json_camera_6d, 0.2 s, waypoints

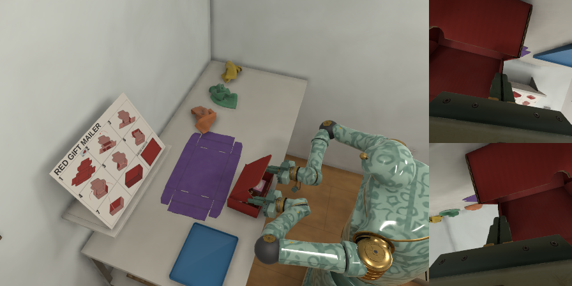R 243 119 1484, -84 -12 54, -48 63 -61, 2. L 158 244 1370, -86 -8 51, -42 69 -59, 2. Base. Camera 1296, 0 -67 -74
{"right": {"position": [0.243, 0.119, 1.484], "rotation": [0.261, 0.769, 0.584, -0.483, 0.628, -0.611], "gripper": 0.002}, "left": {"position": [0.158, 0.244, 1.370], "rotation": [0.302, 0.721, 0.624, -0.417, 0.688, -0.594], "gripper": 0.002}, "base": [0.000, 0.000, 0.000]}

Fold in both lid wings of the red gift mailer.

{"right": {"position": [0.247, 0.118, 1.490], "rotation": [0.280, 0.711, 0.646, -0.421, 0.695, -0.583], "gripper": 0.000}, "left": {"position": [0.159, 0.252, 1.369], "rotation": [0.251, 0.764, 0.594, -0.479, 0.631, -0.610], "gripper": 0.000}, "base": [0.000, 0.000, 0.000]}
